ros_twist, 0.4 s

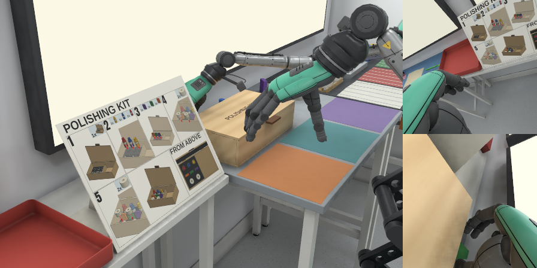R 739 -167 882, 39 -18 -91, 50 87 4, 41, tips 15 19 125, 24 74 125, 7 75 125, -10 40 66, -21 39 60. L 429 414 1116, 0 0 -100, -100 0 0, 96, tips 15 12 123, 21 -106 124, 4 -106 125, -13 -107 122, -28 -104 102. Base. Camera 442 1135 1439, 17 -89 -42, -98 -19 0

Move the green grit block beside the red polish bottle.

right_twist: {linear: {x: 0.020, y: -0.009, z: -0.056}, angular: {x: 0.00, y: 0.00, z: 0.00}}
right_gripper: {position: 0.040}
right_thumb: {thumb_x: 0.000, thumb_y: 0.000, thumb_z: 0.000}
right_index: {index_x: 0.000, index_y: 0.000, index_z: 0.000}
right_middle: {middle_x: 0.000, middle_y: 0.000, middle_z: 0.000}
right_ring: {ring_x: 0.000, ring_y: 0.000, ring_z: 0.000}
right_little: {little_x: 0.000, little_y: 0.000, little_z: 0.000}
left_twist: {linear: {x: 0.000, y: 0.000, z: 0.000}, angular: {x: 0.00, y: 0.00, z: 0.00}}
left_gripper: {position: 0.096}
left_thumb: {thumb_x: 0.000, thumb_y: 0.000, thumb_z: 0.000}
left_index: {index_x: 0.000, index_y: 0.000, index_z: 0.000}
left_middle: {middle_x: 0.000, middle_y: 0.000, middle_z: 0.000}
left_ring: {ring_x: 0.000, ring_y: 0.000, ring_z: 0.000}
left_little: {little_x: 0.000, little_y: 0.000, little_z: 0.000}
cmd_vel: {linear: {x: 0.000, y: 0.000}, angular: {z: 0.000}}
